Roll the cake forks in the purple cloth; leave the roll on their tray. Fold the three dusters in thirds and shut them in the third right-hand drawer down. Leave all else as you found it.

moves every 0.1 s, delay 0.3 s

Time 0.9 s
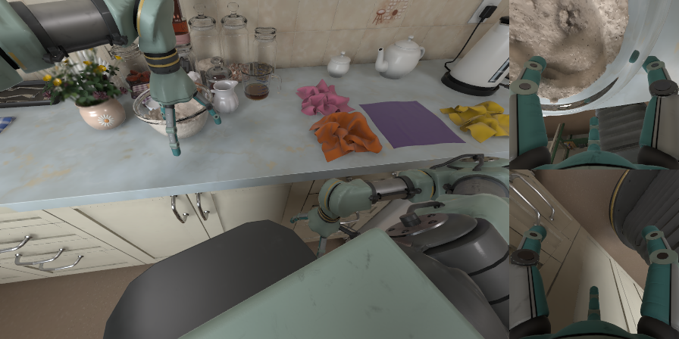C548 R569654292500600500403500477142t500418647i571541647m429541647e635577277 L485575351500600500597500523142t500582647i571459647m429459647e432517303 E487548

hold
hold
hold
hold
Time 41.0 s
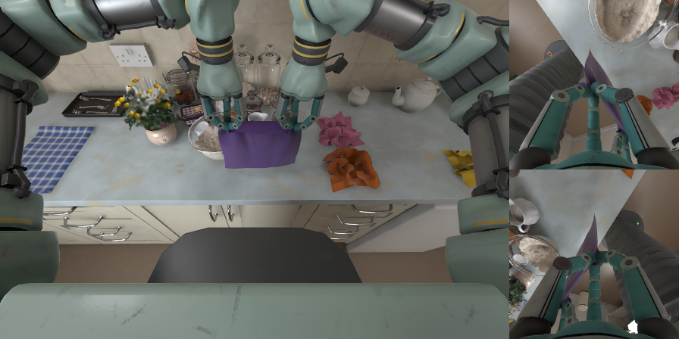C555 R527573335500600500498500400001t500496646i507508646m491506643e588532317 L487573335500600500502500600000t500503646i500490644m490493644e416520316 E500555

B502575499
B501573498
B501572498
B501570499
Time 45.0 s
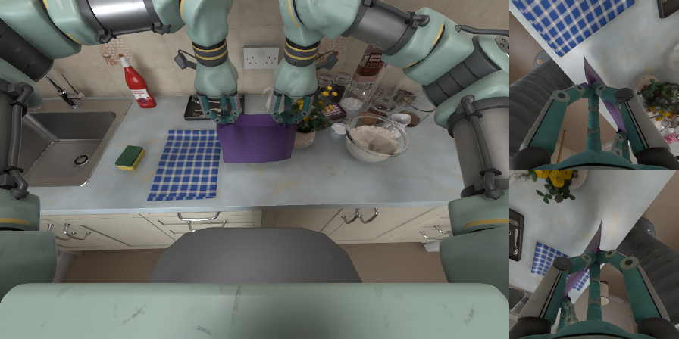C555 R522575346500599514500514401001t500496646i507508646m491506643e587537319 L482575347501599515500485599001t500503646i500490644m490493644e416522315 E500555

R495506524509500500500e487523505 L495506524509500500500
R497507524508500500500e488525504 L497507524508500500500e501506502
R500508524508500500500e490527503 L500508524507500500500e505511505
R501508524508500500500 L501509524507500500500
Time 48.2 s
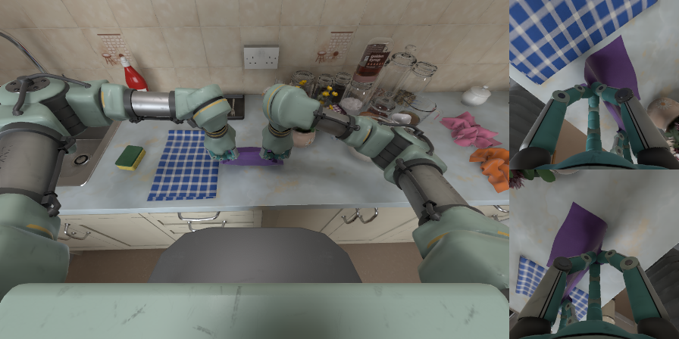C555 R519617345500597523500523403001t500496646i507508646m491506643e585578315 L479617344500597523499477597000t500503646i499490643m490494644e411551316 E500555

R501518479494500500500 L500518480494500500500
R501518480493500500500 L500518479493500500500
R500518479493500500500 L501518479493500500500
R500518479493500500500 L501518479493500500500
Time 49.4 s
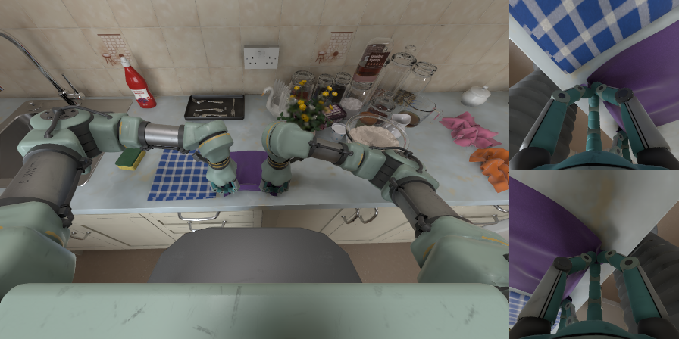C555 R519636325500600501500501400001t500496646i507508646m491507643e587589309 L479636324500600501499499600000t500503647i499491643m490494644e411564314 E500555

hold
R501498499t500530476i465476464m529481473 Lt500468474i472524467m534520468
R501498498t500519485i475481477m521486483 L500499498t500479483i480519478m525515479
R502498497t500497496i496494493m502497497 L500498497t500503496i502506496m505503496
Rt500480500i514504500m488506503 Lt500520500i520495503m490494502
R502498497t500478502i517507502m484509505 L499498497t500522501i525493505m487490503
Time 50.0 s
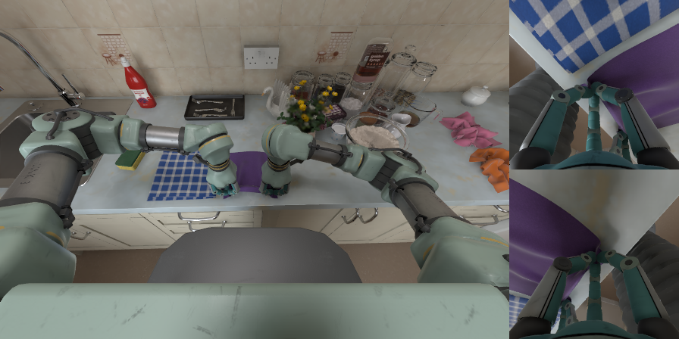C555 R519636324500600500500500400001t500496646i507508646m491507643e587589309 L479636324500600500499500600000t500503647i499491643m490494644e411564314 E500555

R502498497t500481502i518509503m484510505 L499499497t500520501i523493505m487490503
R502498497t500493501i508505502m493504502 L499499497t500507500i511497502m493495501
R501499497 L500499496i503500500m498499500
R501499497t500502500i499500500
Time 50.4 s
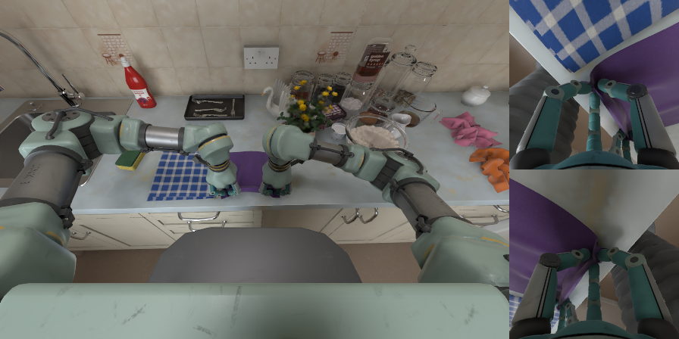C555 R520636323500600500501500400034t500474646i521512646m478513646e587588309 L479636323500600500499500600034t500526647i520487646m479488646e410564314 E500555

R502499497 L500498497
Rt500501500 Lt500499500
R501498498 L500498498
hold
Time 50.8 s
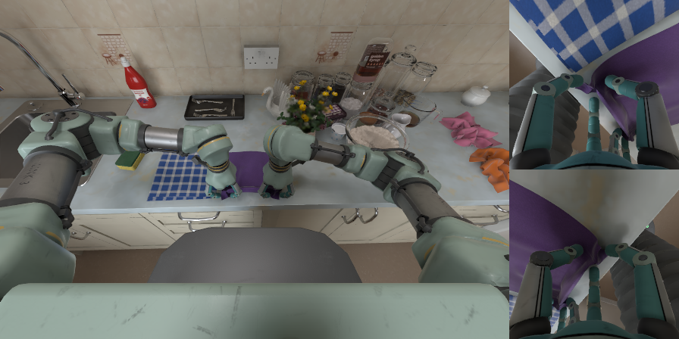C555 R520636323500600500500500400038t500473647i523514647m476514647e588588308 L479636322500600500499500600038t500527646i524487647m477487646e410564314 E500555

hold
hold
R500492497e499499501 L500493498
R502484496 L500486498
R506473493 L499476497
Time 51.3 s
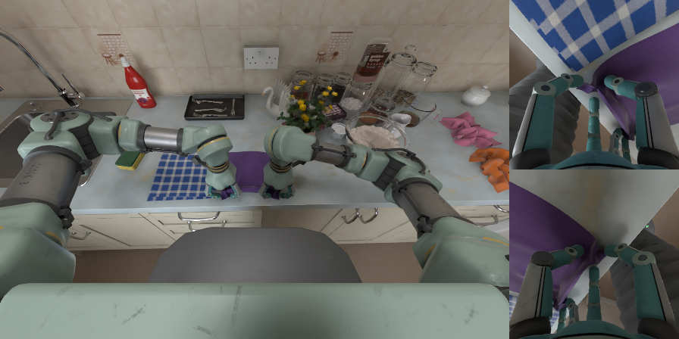C555 R521636322500600500500500400037t500474647i523513646m476514647e588588308 L479636322500600500499500600037t500526646i524487646m477487646e410564314 E500555

R513469491 L496471498
R522469489 L488470499
R530474487 L480473501
R535477486 L474476503
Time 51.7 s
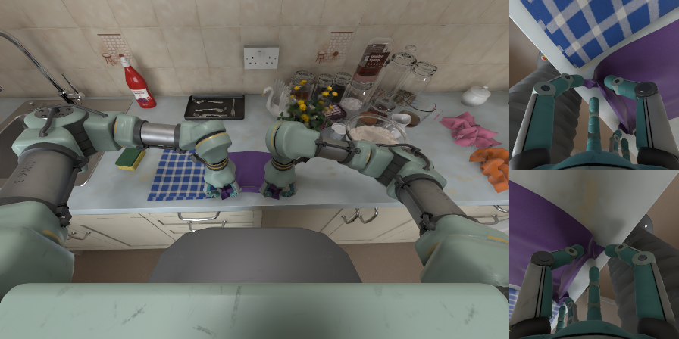C555 R522629321500600500500500400037t500474647i523513646m476514647e590583310 L478630322501600500499500600037t500526646i524487646m477487646e409560314 E500555

R537478485e535483487 L473476504
R537478486 L473477504
R536479487 L473477504
R531482489 L477481502
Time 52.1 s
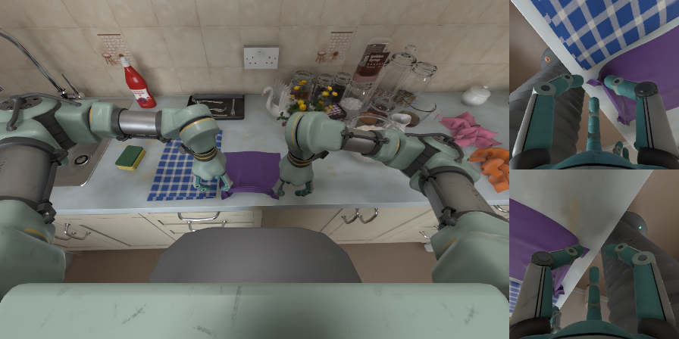C555 R533620317500600500500500400037t500474647i523513646m476514647e602574308 L471621323501600500499500600037t500526646i524487646m477487646e402554311 E500555

R524486491 L482485502
R514492494 L490491500
L495495500
hold
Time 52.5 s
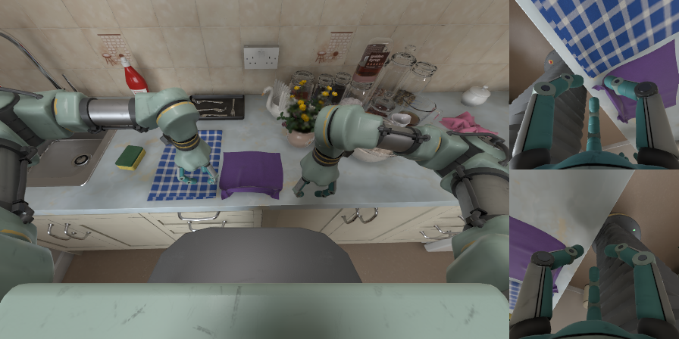C555 R545614313500600500500500400037t500474647i523513646m476514647e613569303 L462614324501600500499500600037t500526646i524487646m477487646e394548306 E500555

hold
hold
hold
R500498498
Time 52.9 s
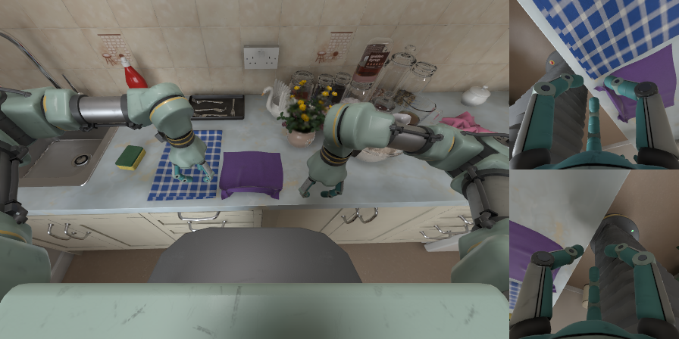C555 R546614312500600500500500400037t500474647i523513646m476514647e614568302 L461613324500600500499500600037t500526646i524487646m477487646e394548305 E500555

Re499502501 L500498499e501499501
Re499503502 Le501501501
R500498499e499503504 Le501503501
Re499502505 Le501506500
Re499502506 Le500508500
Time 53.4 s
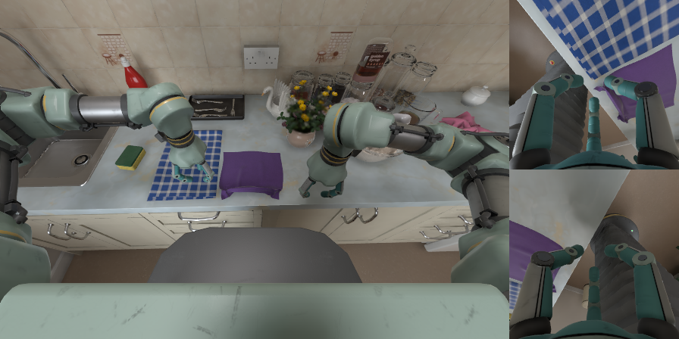C555 R546613312500600500500500400037t500474647i523513646m476514647e614568302 L461613325500600500499500600037t500526646i524487646m477487646e394547306 E500555

Re499502505 Le501509500
Re499502505 Le501509500
Re499502505 Le501509500
Re499503504 Le501510499
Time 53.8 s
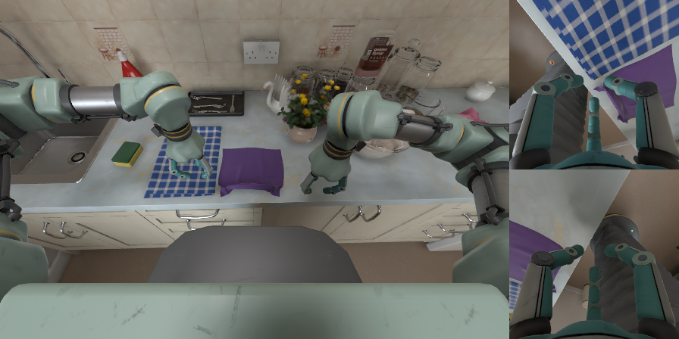C555 R546605312500600500500500400037t500474647i523513646m476514647e614561304 L461605325500600500499500600037t500526646i524487646m477487646e393541305 E500555

Re499504504 Le501510499
R500498499e499503503 Le501509499
Re499503502 Le502508500
R500499499e499503501 L500499499e502507500
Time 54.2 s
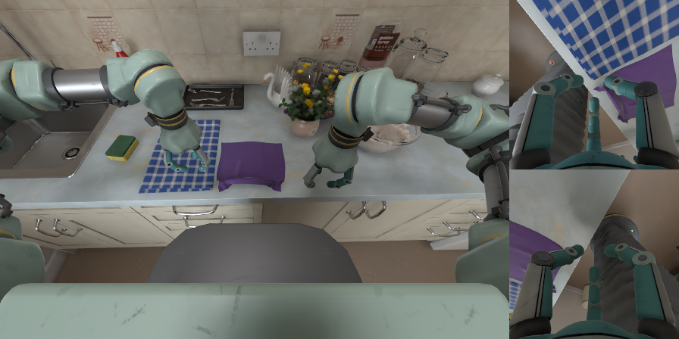C555 R546596312500600500500500400037t500474647i523513646m476514647e614552305 L461596325500600500499500600037t500526646i524487646m477487646e393536305 E500555

Le503505501
hold
hold
hold
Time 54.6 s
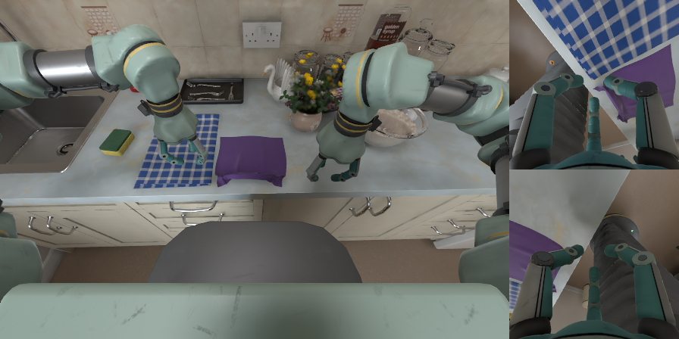C555 R546591313500600500500500400037t500474647i523513646m476514647e614548306 L461591325500600500499500600037t500526646i524487646m477487646e394533305 E500555

hold
hold
hold
B499501495
B499504487
